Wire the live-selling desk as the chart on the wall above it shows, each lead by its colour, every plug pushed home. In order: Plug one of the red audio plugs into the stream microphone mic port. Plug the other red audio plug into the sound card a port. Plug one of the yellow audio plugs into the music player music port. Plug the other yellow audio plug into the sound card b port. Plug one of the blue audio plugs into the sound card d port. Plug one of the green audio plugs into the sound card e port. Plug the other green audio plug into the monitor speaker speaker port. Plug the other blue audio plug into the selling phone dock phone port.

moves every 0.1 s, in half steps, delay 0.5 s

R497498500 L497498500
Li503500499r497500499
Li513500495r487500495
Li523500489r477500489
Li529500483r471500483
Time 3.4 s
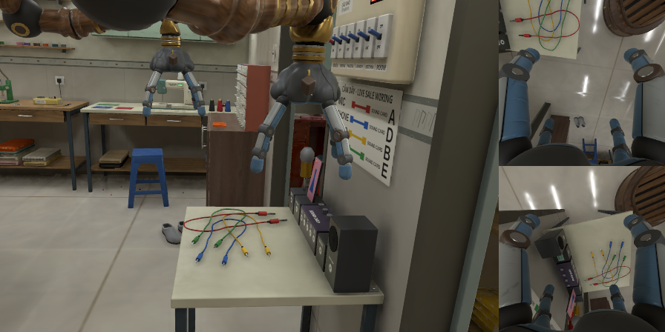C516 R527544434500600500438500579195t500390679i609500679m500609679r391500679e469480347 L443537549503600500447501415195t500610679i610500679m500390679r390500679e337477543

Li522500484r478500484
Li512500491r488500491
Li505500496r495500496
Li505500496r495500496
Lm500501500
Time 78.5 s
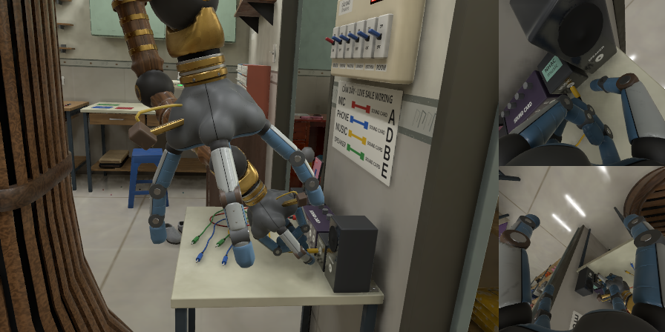C516 R499550373525597503490500600195t500390679i609500679m500609679r391500679e402448312 L538607456566575506509500400041t500532677i473500610m500471680r515500640e433522532

L497498500t500482492m500513492
Lt500482491m500512491
Lt500479487
Lm500514491
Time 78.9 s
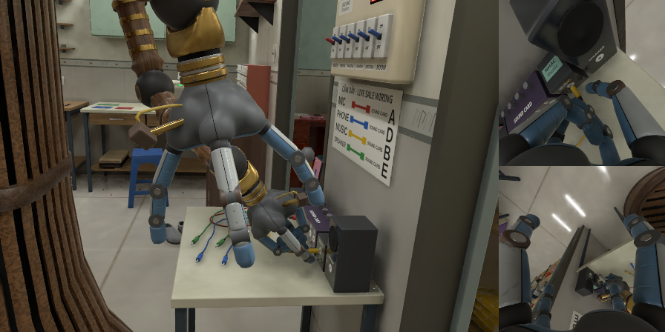C516 R499550373525597503490500600195t500390679i609500679m500609679r391500679e402448312 L538607456566575506509500400016t500521680i473500610m500485673r515500640e433522532

Lt500483488m500516490
Lt500485489m500517489
L502498504
L509496505
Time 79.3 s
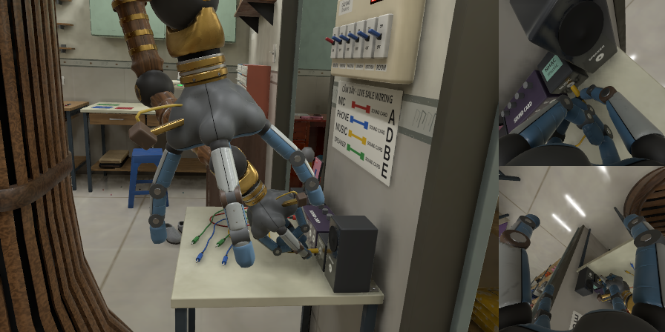C516 R499550373525597503490500600195t500390679i609500679m500609679r391500679e402448312 L538607456566575506509500400001t500508676i473500610m500487671r515500640e433522532

L515494507
L519496509
L523496510
L523496510
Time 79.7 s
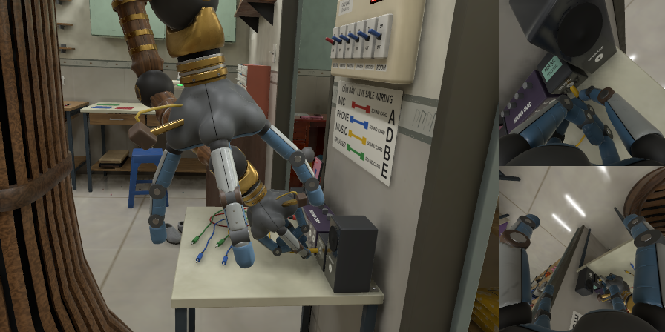C516 R499550373525597503490500600195t500390679i609500679m500609679r391500679e402448312 L538607456566575506509500400001t500506675i473500610m500485672r515500640e433522532

L522496508
hold
L517496504500498497500
hold
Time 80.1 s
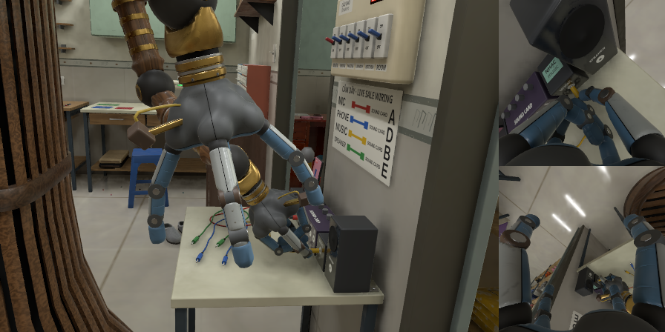C516 R498550373525597503490500600195t500390679i609500679m500609679r391500679e402448312 L539606456566575506509500400000t500505675i473500610m499485672r515500640e434522532

L513496503
L505496507
L500496506
hold
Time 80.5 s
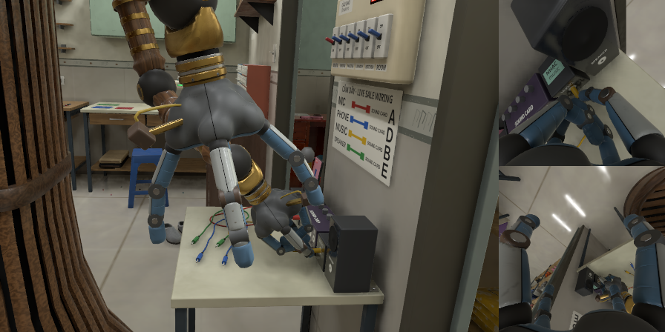C516 R498550373525597503490500600195t500390679i609500679m500609679r391500679e402448312 L540606456566575506509500400000t500505674i473500610m498485672r515500640e435522532

L502496504
hold
hold
Lt500511503m500494500
